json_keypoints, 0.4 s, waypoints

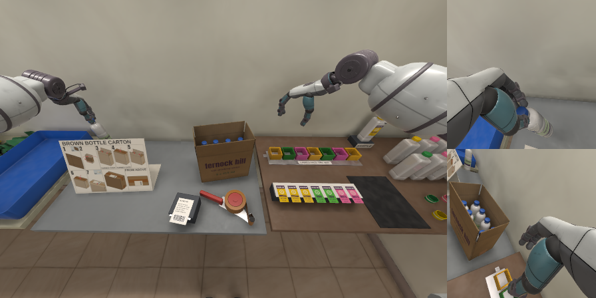R 692 -301 1163, 1 -1 -100, 77 63 0, 85, tips 21 5 153, 34 110 155, 9 111 155. L 802 711 1074, -1 -5 -100, -81 -58 4, 18, tips 22 -39 153, 33 -75 154, 9 -79 155. Base. Head 0 46. Camera 134 1 1531, 70 0 -72, 0 -100 0
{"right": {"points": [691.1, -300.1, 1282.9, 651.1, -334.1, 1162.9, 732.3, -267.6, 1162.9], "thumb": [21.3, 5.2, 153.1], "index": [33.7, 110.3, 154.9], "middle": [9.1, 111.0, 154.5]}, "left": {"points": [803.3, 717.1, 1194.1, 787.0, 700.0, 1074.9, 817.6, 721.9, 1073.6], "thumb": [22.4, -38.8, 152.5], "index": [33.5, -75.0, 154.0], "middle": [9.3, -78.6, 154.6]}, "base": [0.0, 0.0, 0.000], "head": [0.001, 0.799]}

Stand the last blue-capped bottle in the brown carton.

{"right": {"points": [690.6, -300.5, 1283.0, 650.5, -334.7, 1163.0, 732.1, -268.0, 1163.0], "thumb": [20.7, 5.1, 153.0], "index": [33.7, 110.1, 154.9], "middle": [8.7, 111.5, 154.8]}, "left": {"points": [789.5, 605.5, 1289.2, 773.2, 589.5, 1170.9, 794.8, 596.1, 1169.2], "thumb": [24.2, -65.4, 142.6], "index": [31.4, -63.0, 149.9], "middle": [8.4, -63.6, 147.8]}, "head": [0.004, 0.800]}
